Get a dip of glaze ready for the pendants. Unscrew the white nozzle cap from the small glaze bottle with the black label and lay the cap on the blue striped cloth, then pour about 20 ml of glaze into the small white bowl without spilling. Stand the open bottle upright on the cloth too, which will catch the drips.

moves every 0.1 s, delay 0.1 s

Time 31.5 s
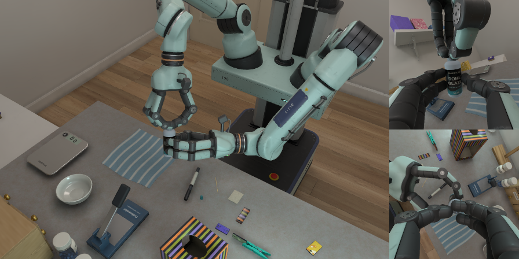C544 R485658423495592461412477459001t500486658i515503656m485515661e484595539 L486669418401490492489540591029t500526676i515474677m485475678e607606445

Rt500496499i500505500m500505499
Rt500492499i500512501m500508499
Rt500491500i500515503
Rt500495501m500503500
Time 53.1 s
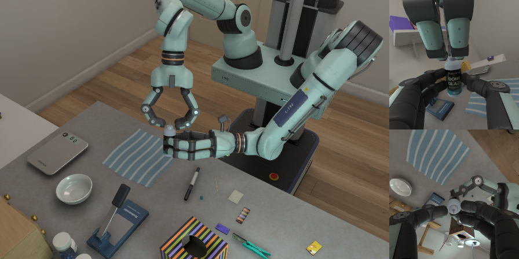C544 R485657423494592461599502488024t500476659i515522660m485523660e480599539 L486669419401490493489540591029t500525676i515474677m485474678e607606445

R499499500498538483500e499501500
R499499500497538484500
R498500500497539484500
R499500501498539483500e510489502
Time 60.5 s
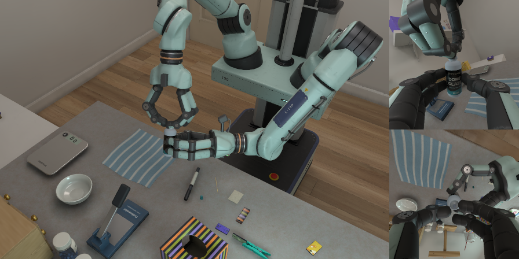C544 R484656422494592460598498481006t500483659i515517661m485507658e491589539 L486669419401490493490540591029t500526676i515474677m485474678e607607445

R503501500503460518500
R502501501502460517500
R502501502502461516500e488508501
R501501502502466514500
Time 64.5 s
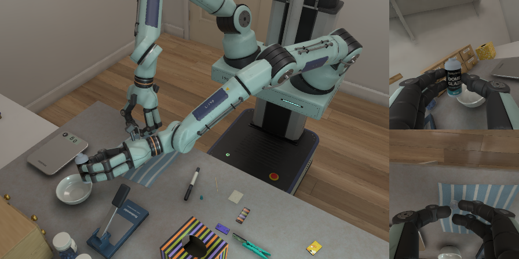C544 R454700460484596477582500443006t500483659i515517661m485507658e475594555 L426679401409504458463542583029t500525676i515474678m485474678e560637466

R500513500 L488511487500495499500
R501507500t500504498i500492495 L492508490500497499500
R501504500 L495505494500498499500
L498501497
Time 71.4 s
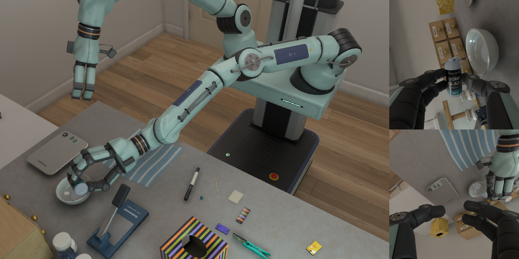C544 R416649450471591469537480409034t500471659i515528660m485527660e478593550 L422683395420514441522597492029t500525676i515474678m485474678e545649490

hold
hold
hold
hold
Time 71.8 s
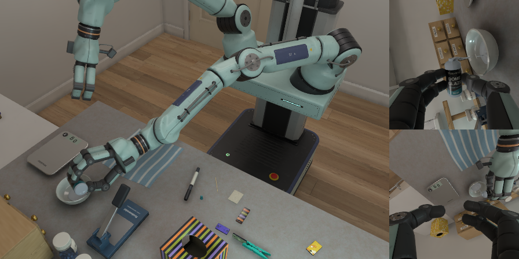C544 R416649450471591469537480409034t500471659i515528660m485527660e478593550 L422683395420514441522597493029t500525676i515474678m485474678e545649490

hold
hold
hold
hold
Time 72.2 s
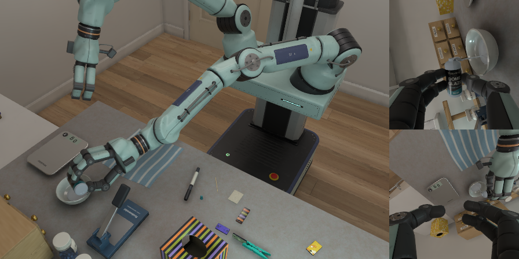C544 R416649450471591469537480409034t500471659i515528660m485527660e478593550 L422683395420514441522597493029t500525676i515474678m485474678e545649490

hold
hold
hold
hold
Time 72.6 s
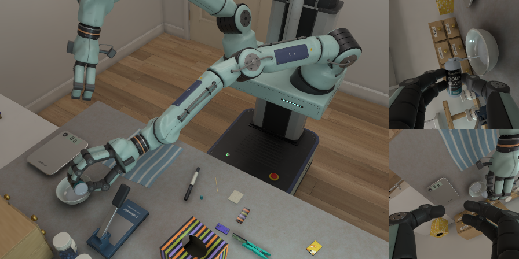C544 R416649450471591469537480409034t500471659i515528660m485527660e478593550 L422683395420514441522597493029t500525676i515474678m485474678e545649490

hold
L501499500503500502500
L501499500507500504500
L501498499510500507500
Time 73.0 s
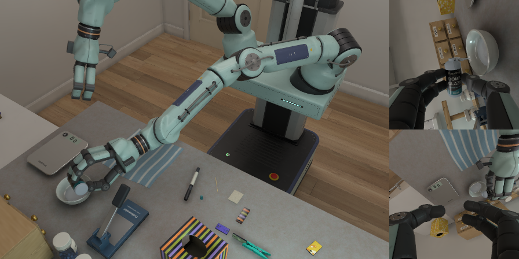C544 R416649450471591469537480409034t500471659i515528660m485527660e478593550 L423683395420514442519598497029t500525676i515474678m485474678e545648489

L501498499513500510500
L499496501514500510500
L497493504514500510500
L495494508514500510500
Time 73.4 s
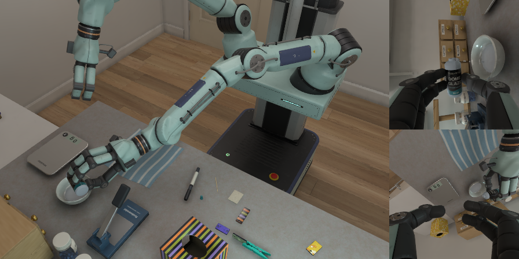C544 R416649450471591469537480409034t500471659i515528660m485527660e478593550 L422681396418514444505598517029t500525676i515474678m485474678e547645485

L494495509514500510500
L494498509514501511500
L494500508514501511500
L495503507514500510500
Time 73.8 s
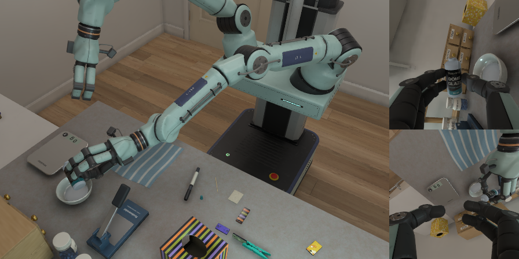C544 R416649450471591469537480409034t500471659i515528660m485527660e478593550 L420680399416513447492593535029t500525676i515474678m485474678e548643484

L495505507514500510500
L496506505515500510500
L497505503514501511500
L499503502514501511500e504504493
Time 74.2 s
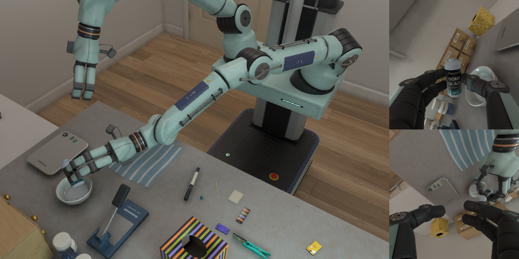C544 R416649450471591469537480409034t500471659i515528660m485527660e478593550 L418682402414511450478580556029t500525676i515474678m485474678e550645480

L500504501514500510500
L499502501514500510500
L500502500514500511500
L500500501514501511500
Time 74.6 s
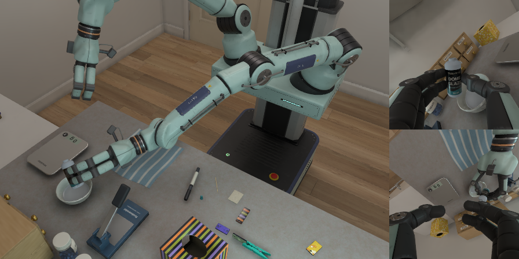C544 R416649450471591469537480409034t500471659i515528660m485527660e478593550 L418683402413508452467562571029t500525676i515474678m485474678e551647477

L499499502514501510500
L499498501511500508500
L500499500508500506500
hold
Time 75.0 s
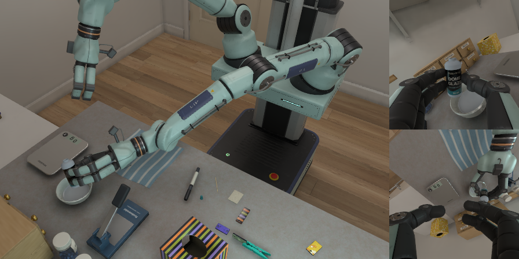C544 R416649450471591469537480409034t500471659i515528660m485527660e478593550 L417683403412506453460544580029t500525676i515474678m485474678e553649475

hold
hold
L500500501500500500500
hold
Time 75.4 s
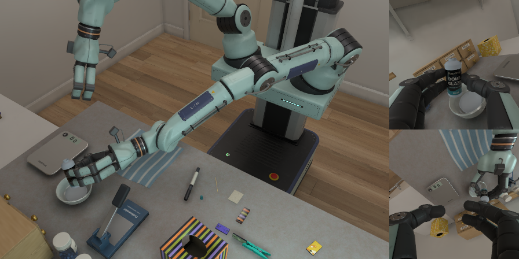C544 R416649450471591469537480409034t500471659i515528660m485527660e478593550 L417683403412506453460543581029t500525676i515474678m485474678e553649474

hold
L500499500
hold
hold
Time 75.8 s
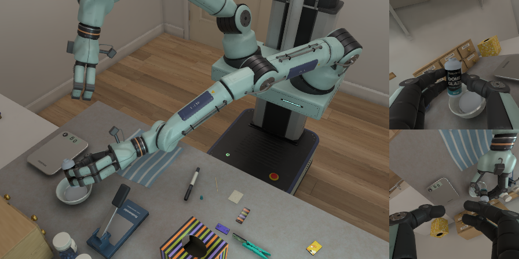C544 R416649450471591469537480409034t500471659i515528660m485527660e478593550 L417683403412506453460543581029t500525676i515474678m485474678e553649474

hold
hold
hold
hold
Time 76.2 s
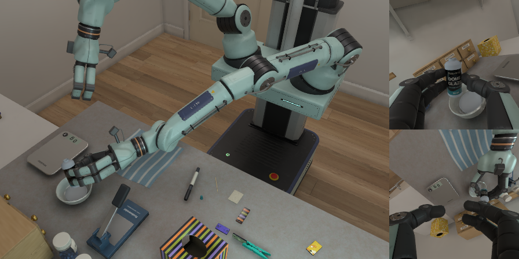C544 R416649450471591469537480409034t500471659i515528660m485527660e478593550 L417683403412506453460543581029t500525676i515474678m485474678e553649474

hold
hold
hold
hold
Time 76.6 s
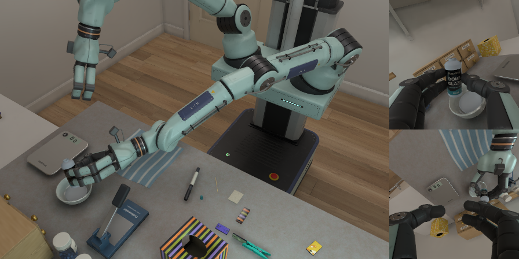C544 R416649450471591469537480409034t500471659i515528660m485527660e478593550 L417683403412506453460543581029t500525676i515474678m485474678e553649474

hold
hold
hold
hold
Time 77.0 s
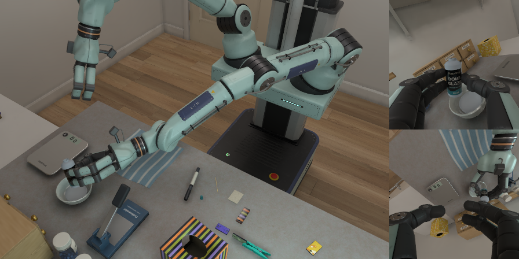C544 R416649450471591469537480409034t500471659i515528660m485527660e478593550 L417683403412506453460543581029t500525676i515474678m485474678e553649474

hold
hold
hold
hold
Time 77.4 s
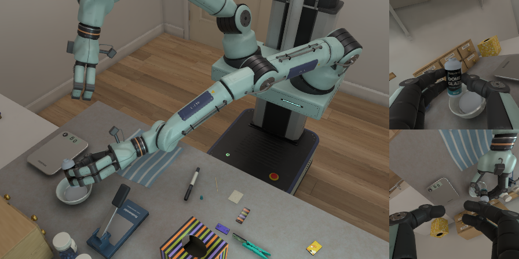C544 R416649450471591469537480409034t500471659i515528660m485527660e478593550 L417683403412506453460543581029t500525676i515474678m485474678e553649474

hold
hold
hold
hold
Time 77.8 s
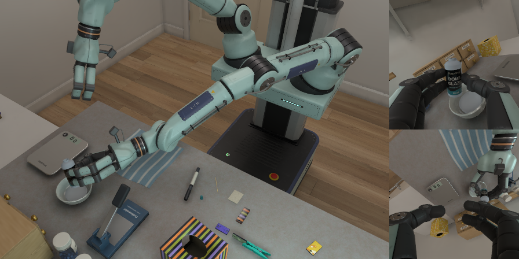C544 R416649450471591469537480409034t500471659i515528660m485527660e478593550 L417683403412506453460543581029t500525676i515474678m485474678e553649474

hold
hold
hold
hold
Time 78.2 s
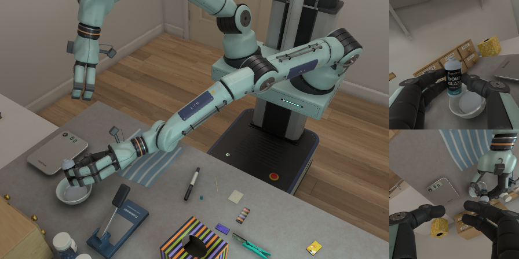C544 R416649450471591469537480409034t500471659i515528660m485527660e478593550 L417683403412506453460543581029t500525676i515474678m485474678e553649474

hold
hold
hold
hold
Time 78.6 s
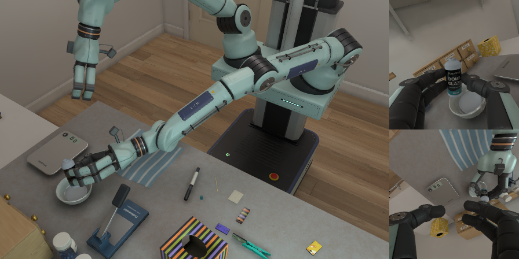C544 R416649450471591469537480409034t500471659i515528660m485527660e478593550 L417683403412506453460543581029t500525676i515474678m485474678e553649474

hold
hold
hold
hold
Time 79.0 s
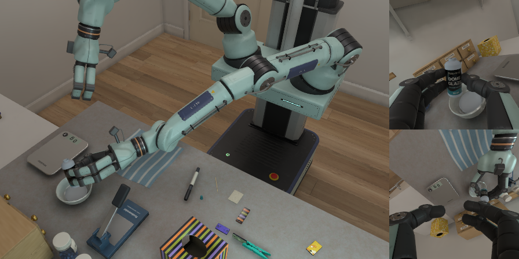C544 R416649450471591469537480409034t500471659i515528660m485527660e478593550 L417683403412506453460543581029t500525676i515474678m485474678e553649474

hold
hold
hold
L504499503501500501500
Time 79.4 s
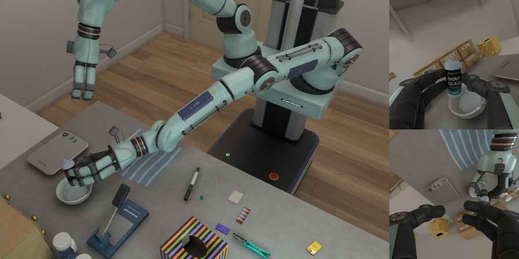C544 R416649450471591469537480409034t500471659i515528660m485527660e478593550 L417683403412506453460543581029t500525676i515474678m485474678e553649474

L509498506502500501500
L515496511504501502500
L520496515505501502500
L524496516506501503500
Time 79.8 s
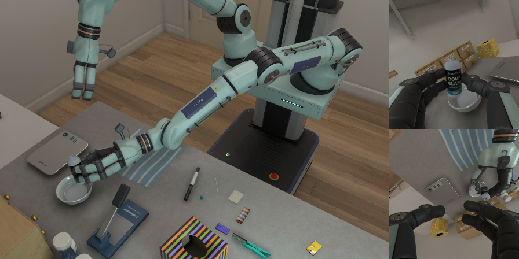C544 R416649450471591469537480409034t500471659i515528660m485527660e478593550 L423682407411506454460538583029t500525676i515474678m485474678e556636472

L527496519507502504500
L530497521508502504500
L533498524509502504500
L536499526509503504500e524469490
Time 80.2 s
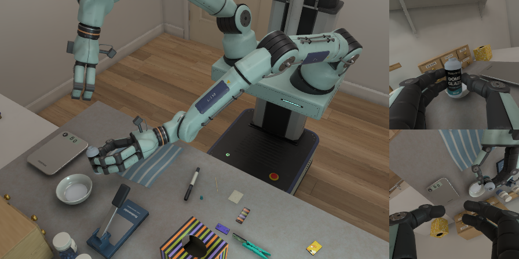C544 R416649450471591469537480409034t500471659i515528660m485527660e478593550 L434680415410506456459528587029t500525676i515474678m485474678e563625468

L539501527509503504500e526472489
L540503528510503505500
L538506527510502505500
L535510525510502504500
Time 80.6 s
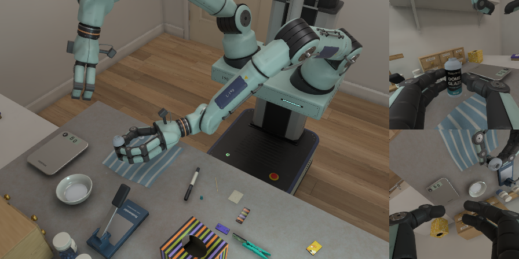C544 R416649450471591469537480409034t500471659i515528660m485527660e478593550 L453682428408506461461511592029t500525676i515474678m485474678e576612461

L528515521508502503500
L520521514505502502500
R500500499 L511525507503501502500e499516491
L504526503
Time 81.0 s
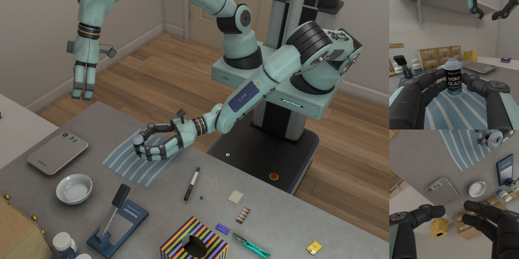C544 R416649450471591469537480409034t500471659i515528660m485527660e478593550 L462688434407506463463502593029t500525676i515474678m485474678e580612457

R500500500 L501522501
L501515500
L500508500
L500505500
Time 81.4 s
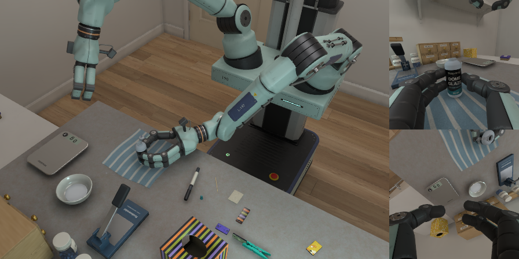C544 R416649450471591469537480409034t500471659i515528660m485527660e478593549 L462696435407506463463501593029t500525676i515474678m485474678e578620455

hold
hold
hold
hold
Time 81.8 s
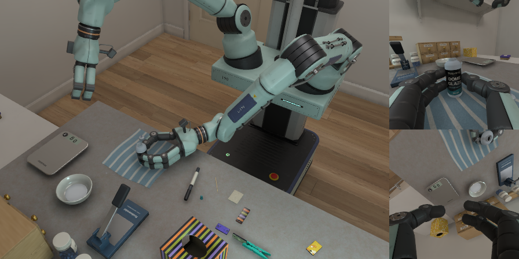C544 R416649450471591469537480409034t500471659i515528660m485527660e478593549 L462697435407506463463501593029t500525676i515474678m485474678e578621455

hold
L500500500
hold
hold
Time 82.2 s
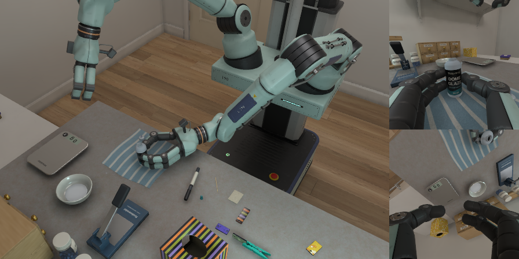C544 R416649450471591469537480409034t500471659i515528660m485527660e478593549 L462697435407506463463501593029t500525676i515474678m485474678e578621455

hold
hold
hold
hold
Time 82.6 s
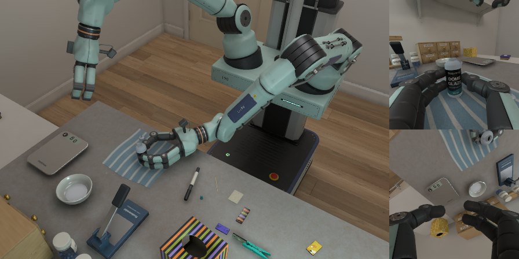C544 R416649450471591469537480409034t500471659i515528660m485527660e478593549 L462697435407506463463501593029t500525676i515474678m485474678e578621455

hold
hold
hold
hold
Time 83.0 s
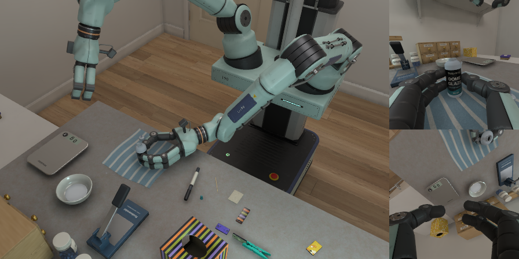C544 R416649450471591469537480409034t500471659i515528660m485527660e478593549 L462697435407506463463501593029t500525676i515474678m485474678e578621455

hold
hold
hold
hold
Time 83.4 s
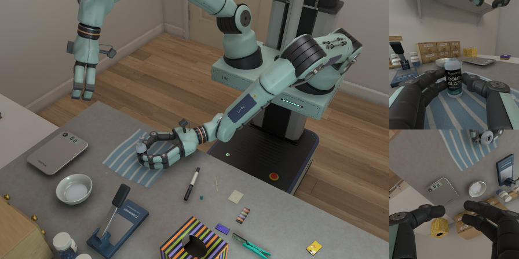C544 R416649450471591469537480409034t500471659i515528660m485527660e478593549 L462697435407506463463501593029t500525676i515474678m485474678e578621455

hold
hold
hold
hold
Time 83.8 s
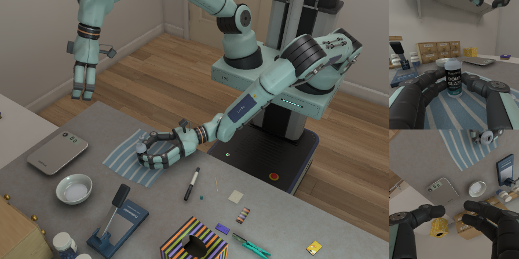C544 R416649450471591469537480409034t500471659i515528660m485527660e478593549 L462697435407506463463501593029t500525676i515474678m485474678e578621455

hold
hold
hold
hold
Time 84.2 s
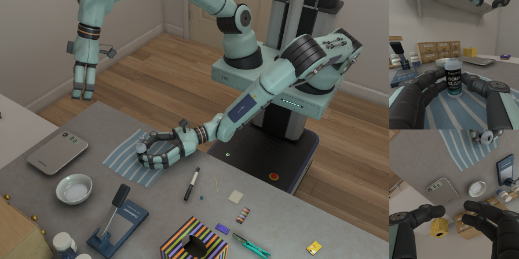C544 R416649450471591469537480409034t500471659i515528660m485527660e478593549 L462697435407506463463501593029t500525676i515474678m485474678e578621455

hold
hold
hold
hold
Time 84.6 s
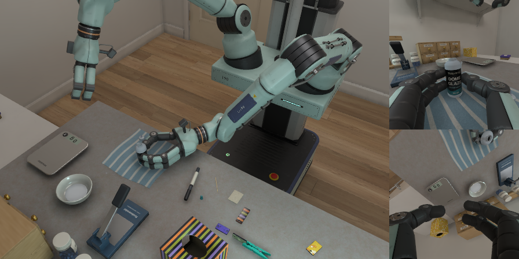C544 R416649450471591469537480409034t500471659i515528660m485527660e478593549 L462697435407506463463501593029t500525676i515474678m485474678e578621455

hold
hold
hold
hold
